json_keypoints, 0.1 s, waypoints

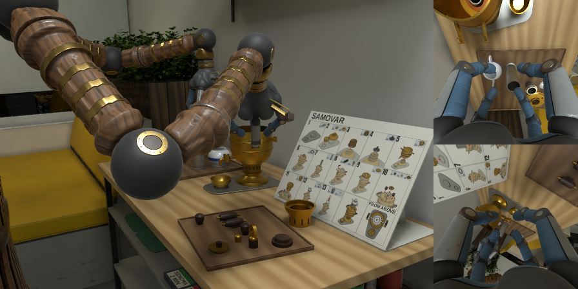R 628 -218 238, 32 55 -77, -86 51 0, 49, tips 0 -35 179, 35 0 179, 0 34 179, -34 0 179. L 696 211 222, 0 -1 -100, -74 -67 0, 70, tips 0 47 179, 43 0 179, 0 -43 179, -43 0 179. Base. Camera 38 -1150 451, 44 87 -22, 89 -46 -4
{"right": {"points": [589.4, -284.8, 330.3, 658.1, -235.9, 238.2, 598.3, -200.9, 238.2], "thumb": [0.0, -34.7, 179.1], "index": [34.5, -0.1, 178.8], "middle": [-0.3, 34.2, 178.6], "ring": [-34.3, 0.1, 178.9]}, "left": {"points": [696.0, 211.6, 342.0, 662.3, 180.7, 222.2, 729.6, 241.0, 221.8], "thumb": [0.0, 46.8, 178.7], "index": [43.2, 0.1, 178.8], "middle": [0.1, -43.2, 178.9], "ring": [-42.9, -0.3, 178.6]}, "base": [0.0, 0.0, 0.000]}

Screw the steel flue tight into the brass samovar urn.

{"right": {"points": [589.2, -285.9, 329.5, 657.9, -236.6, 237.5, 598.0, -201.3, 238.0], "thumb": [0.0, -34.7, 178.6], "index": [34.3, -0.1, 178.6], "middle": [-0.3, 34.6, 178.7], "ring": [-34.6, 0.1, 178.5]}, "left": {"points": [687.0, 236.8, 336.3, 664.6, 202.1, 216.5, 708.0, 271.2, 216.1], "thumb": [0.0, 42.8, 178.7], "index": [42.2, 0.1, 178.8], "middle": [0.1, -41.2, 178.0], "ring": [-42.9, 0.7, 178.6]}, "base": [-0.5, -0.8, 0.000]}
